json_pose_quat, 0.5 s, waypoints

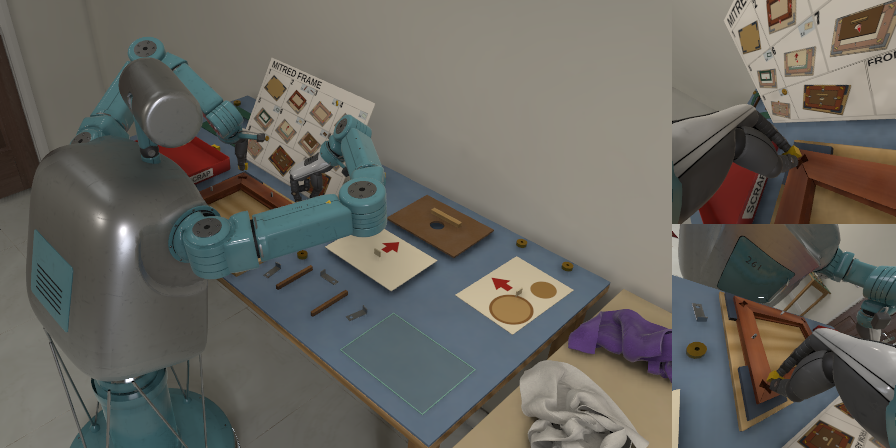R 497 -79 79, -3 4 -100, -66 75 5, 0, tips 15 37 124, 16 55 125, 6 45 62. L 497 180 78, 3 4 -100, -68 -73 -5, 0, tips 16 -37 124, 17 -55 125, 6 -45 63. Base. Camera -364 -1111 973, 56 59 -58, 73 -68 0
{"right": {"position": [0.497, -0.079, 0.079], "rotation": [0.008, 0.352, -0.936, -0.022], "gripper": 0.000, "thumb": [0.015, 0.037, 0.124], "index": [0.016, 0.055, 0.125], "middle": [0.006, 0.045, 0.062]}, "left": {"position": [0.497, 0.180, 0.078], "rotation": [0.023, -0.930, 0.366, -0.006], "gripper": 0.000, "thumb": [0.016, -0.037, 0.124], "index": [0.017, -0.055, 0.125], "middle": [0.006, -0.045, 0.063]}, "base": [0.000, 0.000, 0.000]}

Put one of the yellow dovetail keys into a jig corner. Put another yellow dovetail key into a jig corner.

{"right": {"position": [0.498, -0.074, 0.064], "rotation": [0.008, 0.352, -0.936, -0.021], "thumb": [0.016, 0.048, 0.120], "index": [0.018, 0.044, 0.121], "middle": [0.006, 0.045, 0.063]}, "left": {"position": [0.496, 0.185, 0.063], "rotation": [0.020, -0.931, 0.365, -0.008], "thumb": [0.018, -0.050, 0.120], "index": [0.018, -0.043, 0.121]}}
